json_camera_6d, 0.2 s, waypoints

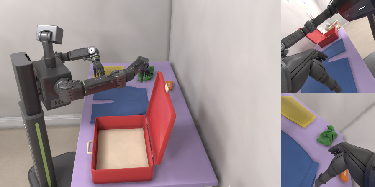R 18 -112 2134, 0 86 50, 20 -49 85, 81, tips 13 -10 103, 18 89 104, 3 90 105, -11 90 102, -24 88 86. L -318 -122 2138, 1 97 25, -45 -22 87, 81, tips 13 10 103, 18 -89 104, 3 -90 105, -11 -90 102, -24 -88 86. Base. Camera 1097, 0 -86 -51
{"right": {"position": [0.018, -0.112, 2.134], "rotation": [-0.979, -0.102, 0.174, 0.202, -0.493, 0.846], "gripper": 0.081, "thumb": [0.013, -0.010, 0.103], "index": [0.018, 0.089, 0.104], "middle": [0.003, 0.090, 0.105], "ring": [-0.011, 0.090, 0.102], "little": [-0.024, 0.088, 0.086]}, "left": {"position": [-0.318, -0.122, 2.138], "rotation": [-0.893, 0.122, -0.434, -0.451, -0.216, 0.866], "gripper": 0.081, "thumb": [0.013, 0.010, 0.103], "index": [0.018, -0.089, 0.104], "middle": [0.003, -0.090, 0.105], "ring": [-0.011, -0.090, 0.102], "little": [-0.024, -0.088, 0.086]}, "base": [0.000, 0.000, 0.000]}

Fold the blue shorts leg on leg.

{"right": {"position": [0.018, -0.112, 2.134], "rotation": [-0.979, -0.102, 0.174, 0.202, -0.494, 0.846], "gripper": 0.081, "thumb": [0.013, -0.010, 0.103], "index": [0.018, 0.089, 0.104], "middle": [0.003, 0.090, 0.105], "ring": [-0.011, 0.090, 0.102], "little": [-0.024, 0.088, 0.086]}, "left": {"position": [-0.311, -0.117, 2.139], "rotation": [-0.952, 0.093, -0.290, -0.305, -0.303, 0.903], "gripper": 0.081, "thumb": [0.013, 0.010, 0.103], "index": [0.018, -0.089, 0.104], "middle": [0.003, -0.090, 0.105], "ring": [-0.011, -0.090, 0.102], "little": [-0.024, -0.088, 0.086]}, "base": [0.000, 0.000, 0.000]}
